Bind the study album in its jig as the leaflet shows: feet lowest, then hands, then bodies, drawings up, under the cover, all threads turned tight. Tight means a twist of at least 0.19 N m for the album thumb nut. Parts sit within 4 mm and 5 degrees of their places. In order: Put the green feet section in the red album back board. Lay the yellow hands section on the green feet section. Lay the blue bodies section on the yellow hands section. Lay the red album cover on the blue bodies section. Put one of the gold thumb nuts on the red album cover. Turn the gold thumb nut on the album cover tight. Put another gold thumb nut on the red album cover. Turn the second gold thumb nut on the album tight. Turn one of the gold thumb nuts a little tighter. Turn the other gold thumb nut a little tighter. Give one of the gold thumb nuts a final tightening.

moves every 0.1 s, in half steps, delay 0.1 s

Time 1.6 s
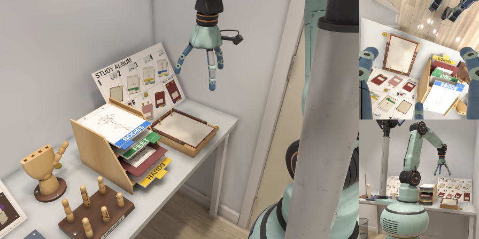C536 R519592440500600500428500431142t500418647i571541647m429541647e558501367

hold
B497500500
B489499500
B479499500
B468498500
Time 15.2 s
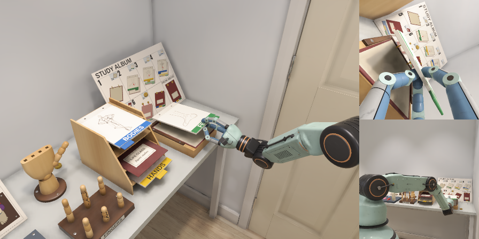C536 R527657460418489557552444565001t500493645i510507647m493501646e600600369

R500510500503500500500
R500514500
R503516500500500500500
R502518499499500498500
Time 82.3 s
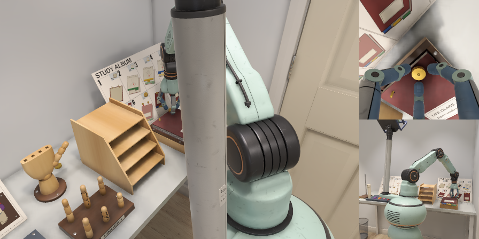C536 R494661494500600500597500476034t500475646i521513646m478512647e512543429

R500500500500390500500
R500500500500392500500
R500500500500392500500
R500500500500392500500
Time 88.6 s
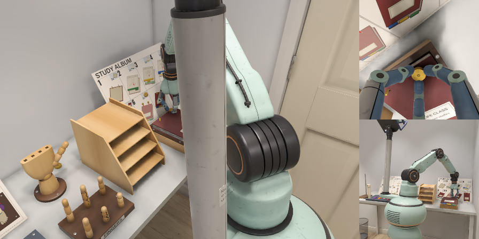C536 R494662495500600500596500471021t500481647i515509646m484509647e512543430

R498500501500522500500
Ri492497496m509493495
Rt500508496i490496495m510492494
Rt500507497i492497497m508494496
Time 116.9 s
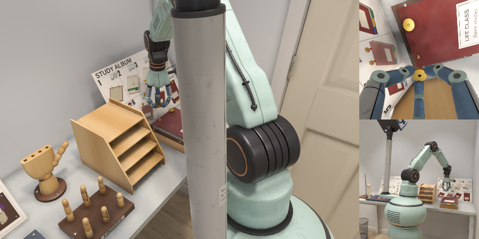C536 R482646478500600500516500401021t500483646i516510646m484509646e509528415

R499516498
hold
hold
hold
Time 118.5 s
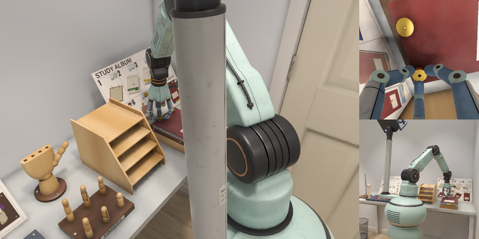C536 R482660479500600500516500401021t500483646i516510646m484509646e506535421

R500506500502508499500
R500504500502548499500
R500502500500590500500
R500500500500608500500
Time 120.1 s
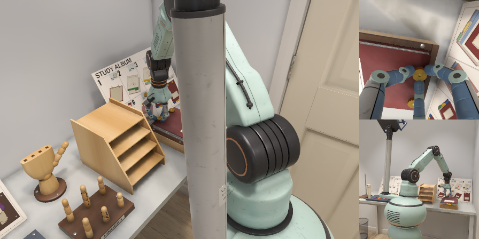C536 R483662478500600499453501588021t500483646i517509646m485509646e506536422

R502500499500612500500i488495494m508492495
R500500500500612500500
R500500500500612500500
R500500500500612500500
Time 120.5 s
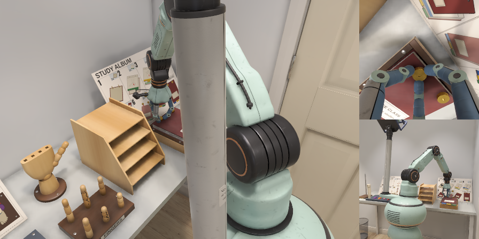C536 R483662478500600500535500594021t500482647i516509646m484508646e506536422

R502500499500614500500
R500500500499614498500
R500500500499614498500
R500500500500612500500
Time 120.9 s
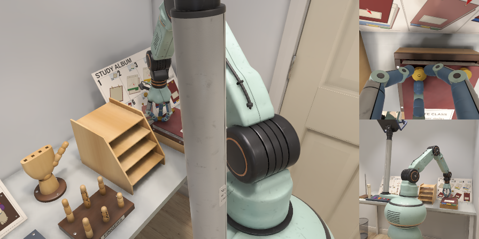C536 R482662478500600500594500534021t500482647i516509646m484508646e506536422

R500500500500612500500i490496495
R500500500500612500500
R500500500502606499500
R500500500502566499500
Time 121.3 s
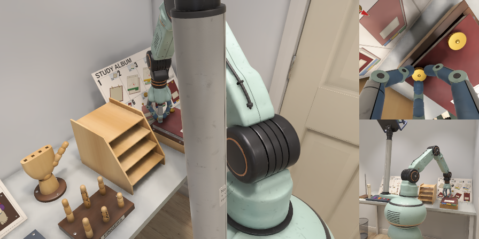C536 R482662478499600500588501453021t500482647i516509646m484508646e506536422

R500500500500522500500
hold
hold
Rt500504498i495498498m505497498
Rt500501500i500500501m501500500
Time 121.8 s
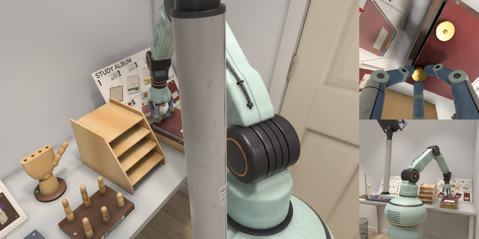C536 R482662478500600501578501437023t500481647i517510646m483509646e506536422

Rt500498500i502501500m498501500
Rt500496500i503502500m496502500
Rt500495499i504502499
Rt500496500m497501500
Rt500497500i502501500m498501500
Ri501501501m499501500
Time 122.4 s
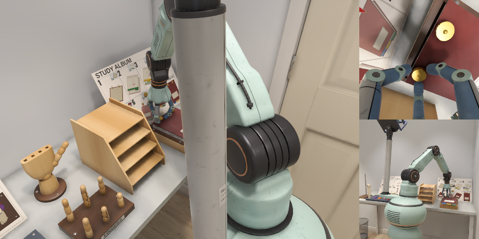C536 R482662478500600501578501437032t500476647i521512646m479511646e506536422

Rm499502500
R500498500
R500498500500476500500
R500498500500430500500
R500500500500400500500
R500500500500390500500
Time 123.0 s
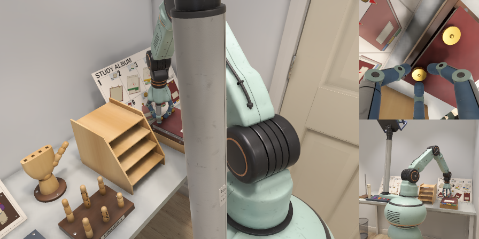C536 R482661478500600500591501458034t500475647i521512647m478512646e506536422

R500500500500388500500
R501500502500388500500
R501500502500388500500
R500500500500388500500
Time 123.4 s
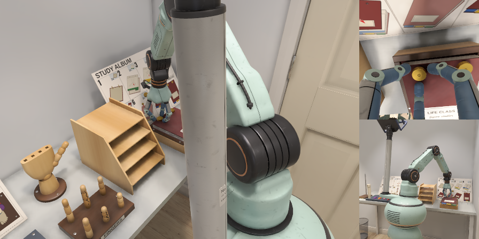C536 R483661478500600500592500540034t500475647i521512647m478513646e506536422

R500500500500388500500
R500500500500388500500
R500500500500388500500
R500500500500388500500
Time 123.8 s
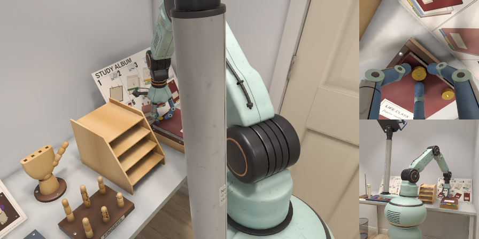C536 R483661478500600500531500595034t500475647i521512647m478513646e506536422

R498500501500388500500
R498500501500388500500
R500500500500388500500
R500500500500386500500
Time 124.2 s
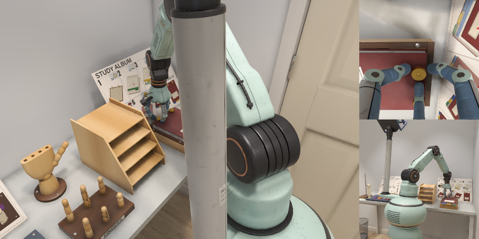C536 R482661479500600500449500586034t500475647i521512647m478513646e506536422

R500500500500388500500
R500500500500388500500
R500500500500388500500
R500500500500390500500
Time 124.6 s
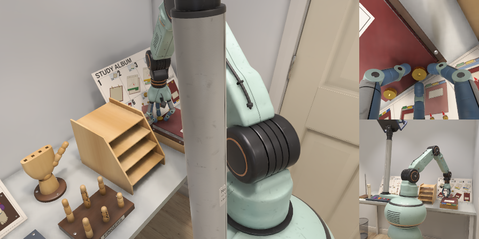C536 R482661479500600500401500517034t500475647i521512647m478513646e506536422

R500500500500388500500
R500500500500388500500
R500502500500388500500
R500502500500386500500
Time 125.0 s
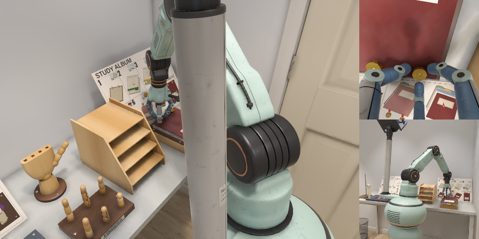C536 R482661479500600500421500438034t500475647i521512647m478513646e506536422

R500502500500386500500
R500502500501388502500
R500502500501414502500
R500500500500458500500
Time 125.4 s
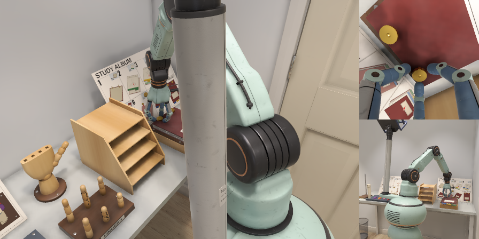C536 R482662479500600500495500400034t500475647i521512647m478513646e506537422

hold
hold
Rt500505500i496497500m504498500
hold
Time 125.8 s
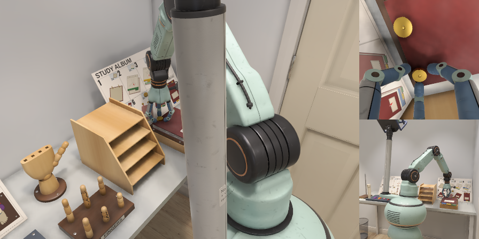C536 R482662479500600500514500401034t500475647i521512647m478513646e506537422

Rt500505500i496497500
Rt500505500i495498500m504498500
Rt500505500i495498500m504498500
Rt500503500i499500500m504498500
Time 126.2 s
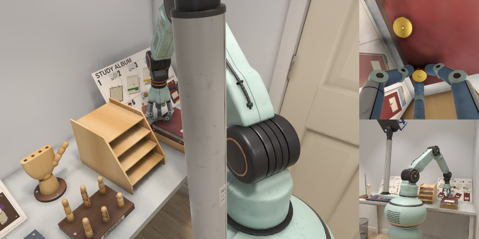C536 R482662479500600500514500401023t500482647i517510647m483510647e506537422

Rt500503499i496498498m503498499
Rt500506497i491495495m507496496
R502500499500508500500m507495496
R502500499500546500500t500506497
R500498500500586500500
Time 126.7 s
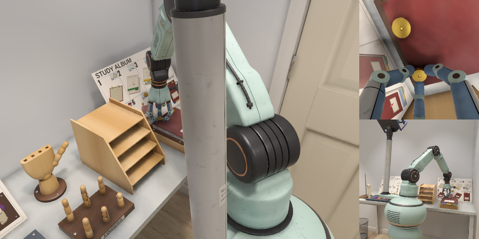C536 R483662479500600500507500400021t500482647i516509647m483510646e506537422

R500498500500604500500m507496496
R502498499500608500500t500507497i490495496m508495496
R502498499499608498500t500508496i489494495m509494495
R500498500499606498500m510494495
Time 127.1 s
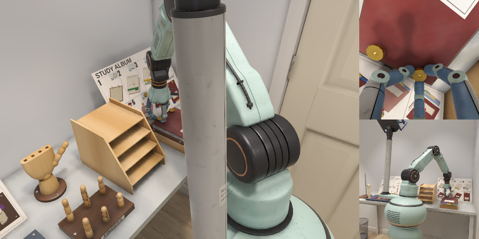C536 R483662478500600500435500424021t500482647i516509647m483510646e506536422

R500500500500608500500
R499498498500608500500i489494494
R500498497500608500500
R500498500500608500500
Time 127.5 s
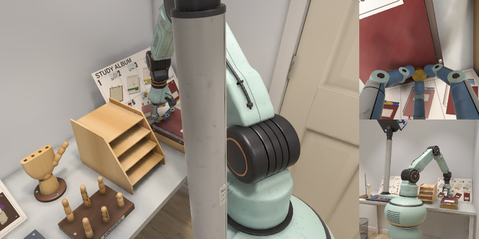C536 R483662478500600500400500495021t500482646i516509647m484510646e506536422

R500498500500608500500
R500498500500606500500
R500498500500608500500
R500498500500608500500
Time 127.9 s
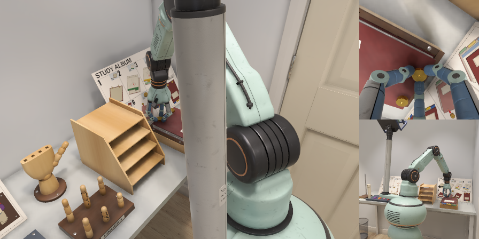C536 R483662478500600500428500569021t500482646i516509646m484510646e506536422

R502498499500608500500
R502498499500610500500
R500498500500608500500
R500498500500608500500
